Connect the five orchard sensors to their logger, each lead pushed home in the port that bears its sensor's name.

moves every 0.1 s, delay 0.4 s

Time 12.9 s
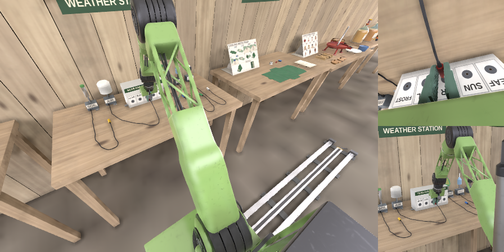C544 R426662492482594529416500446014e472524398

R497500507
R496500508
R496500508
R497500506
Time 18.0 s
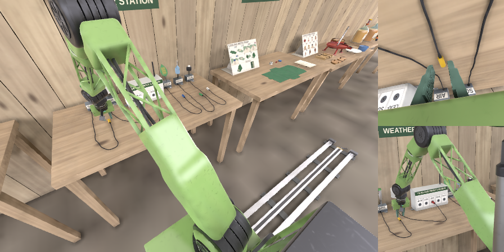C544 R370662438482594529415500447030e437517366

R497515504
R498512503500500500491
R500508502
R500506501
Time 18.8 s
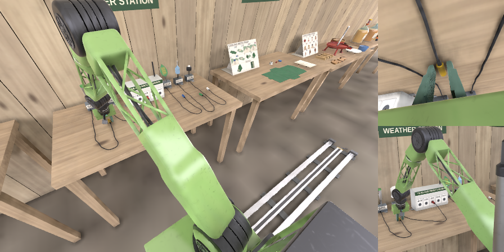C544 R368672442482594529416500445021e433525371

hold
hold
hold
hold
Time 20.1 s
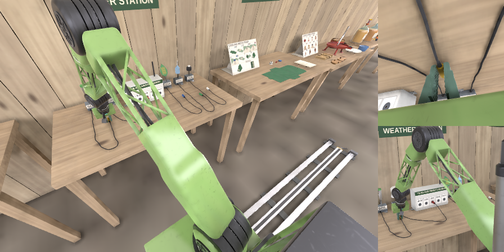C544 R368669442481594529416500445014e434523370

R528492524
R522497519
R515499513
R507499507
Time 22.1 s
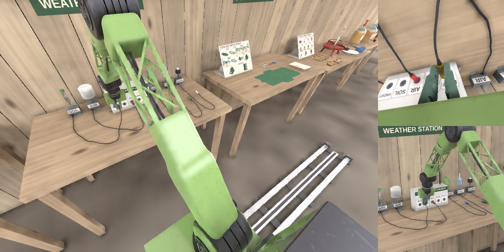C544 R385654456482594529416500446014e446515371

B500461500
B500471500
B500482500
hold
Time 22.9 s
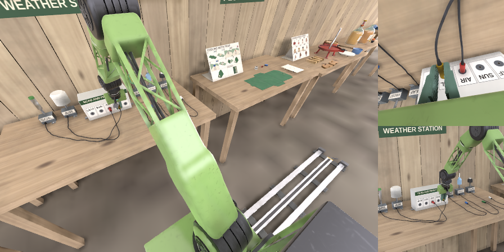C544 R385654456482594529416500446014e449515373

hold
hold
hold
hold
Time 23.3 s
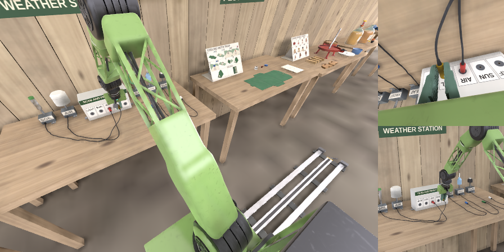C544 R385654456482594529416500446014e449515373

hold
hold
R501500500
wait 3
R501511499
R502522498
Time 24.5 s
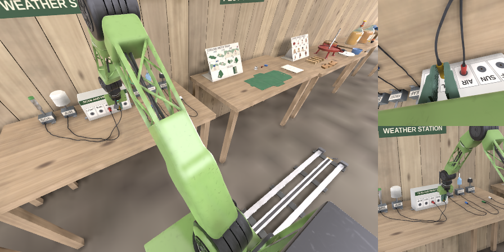C544 R385657456482594529416500446014e449515374

R501513499
R500512499500500500516
R500507500
hold
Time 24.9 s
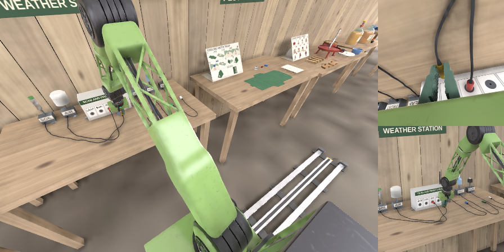C544 R386668455482594529416500446014e446520378

hold
hold
hold
R500500500500507500500
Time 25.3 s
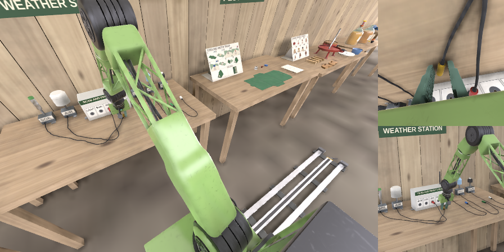C544 R386672455482594529416500446030e444523380

R501501500500514500500
R501501500500517500500
R501501500500518500500
R501501500500519500500
R501502500500518500491
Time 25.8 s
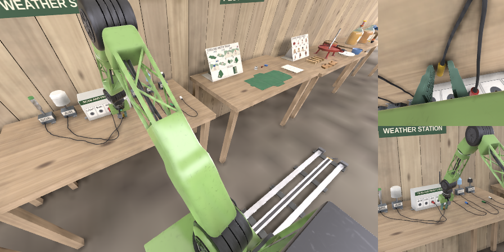C544 R386672455483594530414500449030e444523379

R500502500500512500500
R500501500500505500470
R500501500
hold
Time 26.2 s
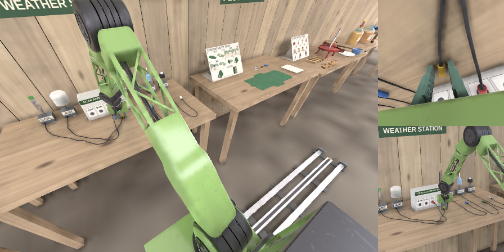C544 R387673454492594533403500477030e440524378

hold
hold
hold
R499492500500495500500
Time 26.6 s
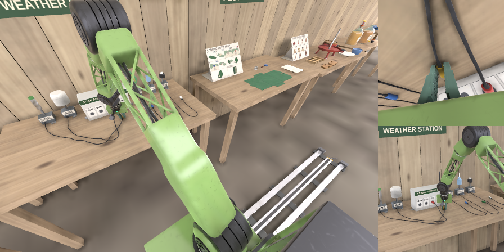C544 R387673454495594534401500484015e439525378

R498485501500489500500
R498482502500485500500
R496485503500484500500
R495486505500484500500
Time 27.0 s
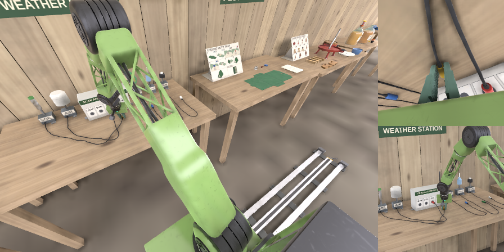C544 R387673454494594533401500483014e440524377

R493487508500485500500
R492492511500487500500
R492495512500490501500
R495499507500494501500
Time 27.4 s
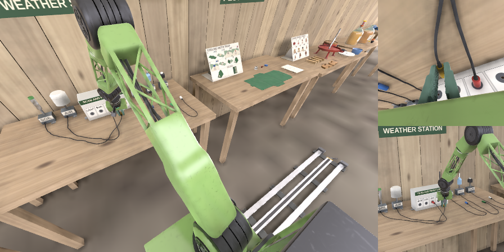C544 R385667455488594532406500465014e443521376

R498500503
hold
hold
hold
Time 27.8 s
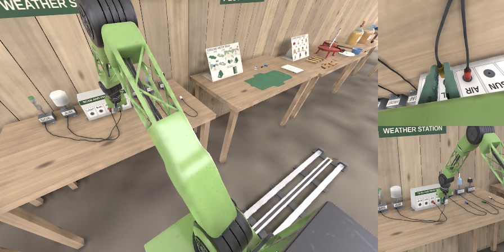C544 R382663459482594529415500448014e445521378

R498500503
R495500507500500499500
R494500509
R495500508
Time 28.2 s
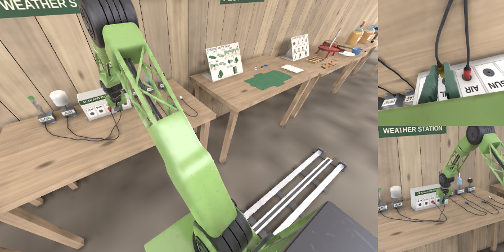C544 R382663460481594529416500446014e445521378

R496499506
R496500505
R497500505
R497500506
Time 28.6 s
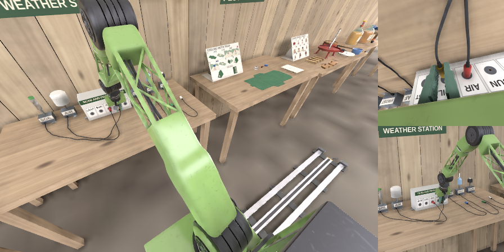C544 R380662463482594529416500446014e444523380

R496500507
R495500508
R495500509
R494500510
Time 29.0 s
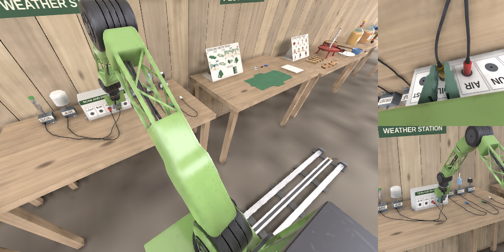C544 R379662465482594528416500446014e444524381

hold
R496500507
hold
hold
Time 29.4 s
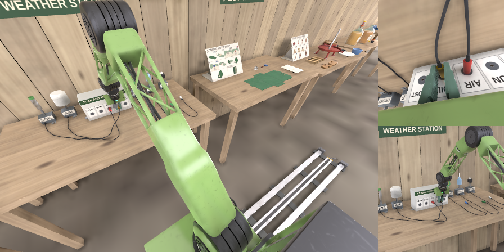C544 R378662466483595528416500446014e443526382

R498500503
R500500500
R501500499
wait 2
R500500500500500500500
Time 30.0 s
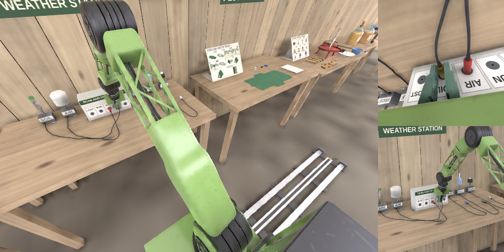C544 R378662466482594528416500446014e443526382

hold
hold
hold
R500500500500500500516
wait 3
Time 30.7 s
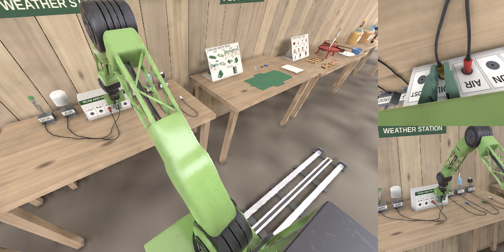C544 R378663466482594529416500446014e443525381

hold
hold
R503490496
R506481493
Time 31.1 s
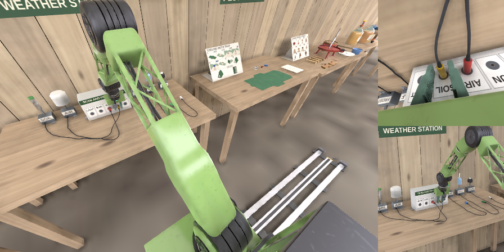C544 R378663466482594529416500446030e443525381

R511475492
R517478496
R527486501500501500500
R535497507500502500500
R541507513499502500500
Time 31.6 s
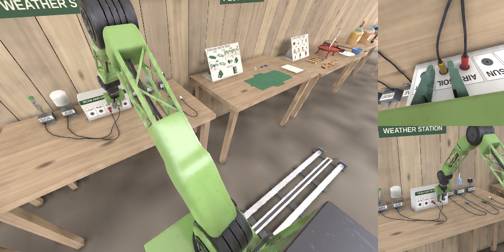C544 R380656464482594529416500446030e446520378

R546509515499502500500
R548510516500502499500
R548510516500502499500
R548510516500502500500
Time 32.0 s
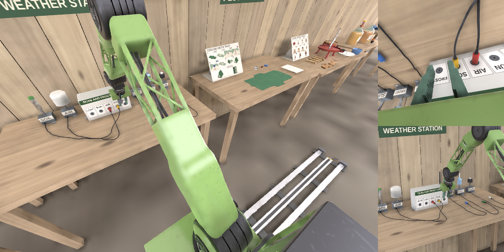C544 R392653466482594529415500448030e453516377

R548510516500502500500
R544509514500502500500
R538508512500502500500
R529506509
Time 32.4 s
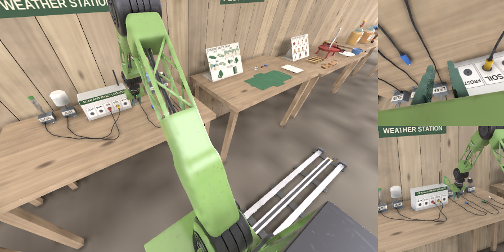C544 R412657472483594529413500450030e463515383

R519504507500501499500
R510502504
R503501501
hold
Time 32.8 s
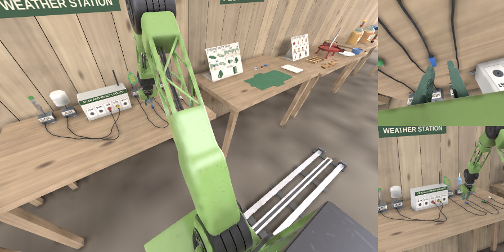C544 R431661478484594530412500453030e474515390

hold
hold
R499507504500502501500
R499515507500503501500
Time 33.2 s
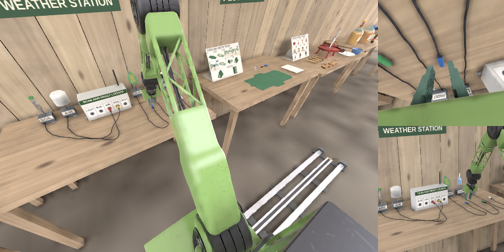C544 R434662479485594530412500453030e475516391

R498520508500503500500
R498518506
R498515504
R499513503500500500491
R499508502
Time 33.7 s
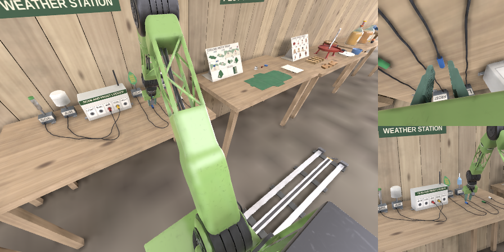C544 R434665481485594530411500455030e474518393

R500505501
R500502500
hold
hold
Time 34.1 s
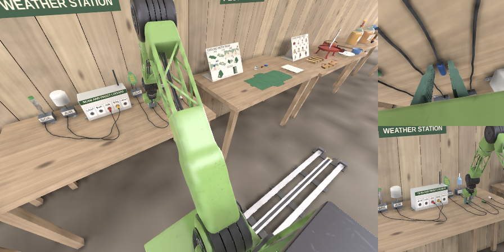C544 R433672483485594531410500456030e472523397

R500500500500500500479
hold
hold
hold
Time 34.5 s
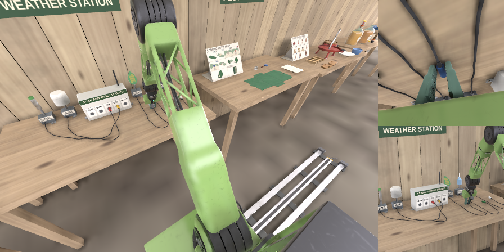C544 R433673483485594531410500456021e472524397

hold
hold
hold
hold
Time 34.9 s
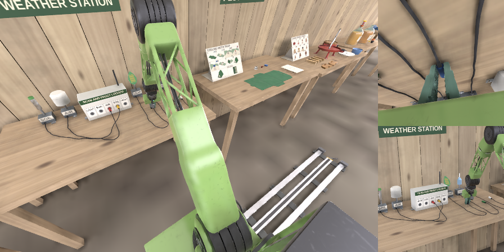C544 R433673483485594531410500456014e472524397

R500489500
R499477499
R495467496
R488465493
R477472487500499500500
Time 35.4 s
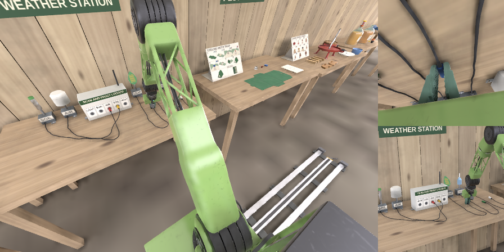C544 R433673483485594531410500456014e472524398

R467481482500498500500
R459493478500498500500
R455496475500498500500
R452498473500498500500
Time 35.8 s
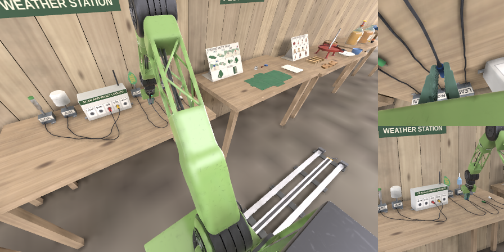C544 R430661482485594531410500457014e473517391

R452499473500498500500
R453499473500498500500
R454499473
R453499473500498501500
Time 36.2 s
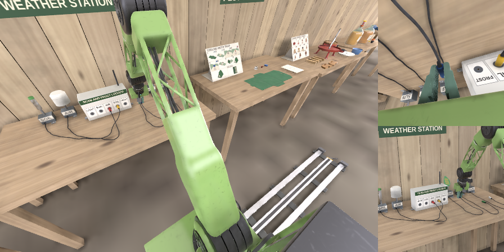C544 R414656473484594530411500454014e465514383

R453499474500498501500
R453499474500498500500
R453499473500498500500
R453499473500498500500
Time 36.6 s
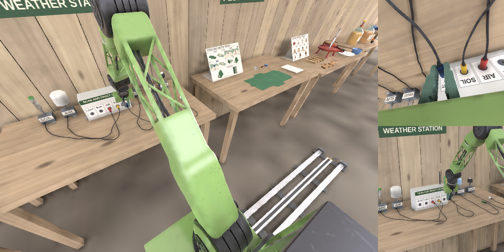C544 R393655461484594530412501452014e453515376

R454499474500498501500
R459500477499498501500
R464502481500498500500
R471508487
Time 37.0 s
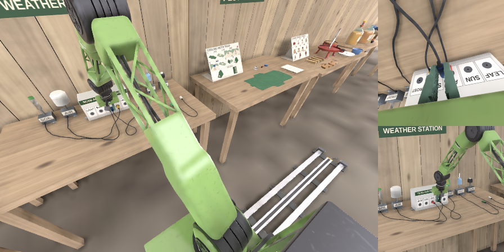C544 R373655450483594530414501449014e442516369

R476515492
R485518498
R492516501
R497510502
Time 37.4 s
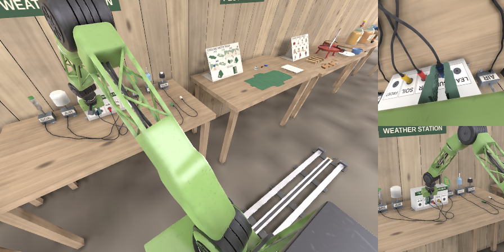C544 R355655440482594529415500447014e432520363

hold
hold
hold
hold
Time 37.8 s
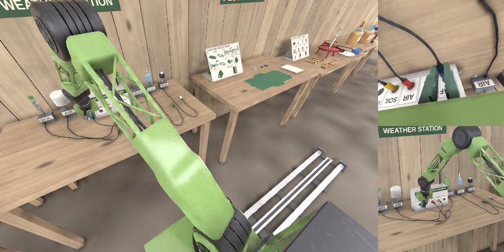C544 R348662438482594529415500447014e425526364

hold
R497500504
R495500507
R495501508
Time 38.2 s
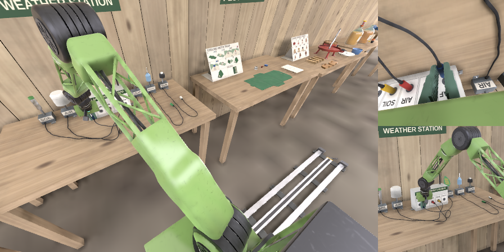C544 R348663438482594529415500447014e425526364

R495500508
R495500507
R497500506
R497500505
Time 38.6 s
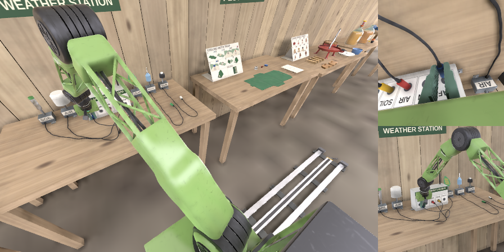C544 R346663440482594529416500446014e425527365

R497500505
R496500506
R496500507
R495500508500500501500
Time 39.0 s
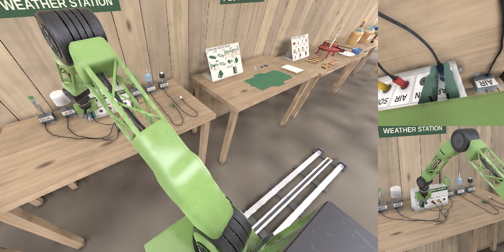C544 R345662443482594529416500446014e424529367

R494500509
R496500507
hold
hold
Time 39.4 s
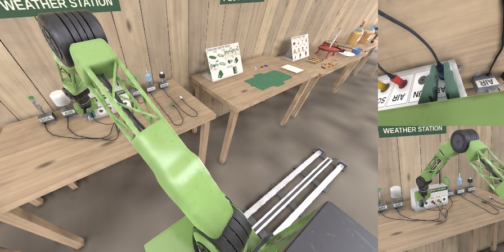C544 R344662444482594528415500447014e423530368

R498500503
R500500500
R501500499
hold
hold
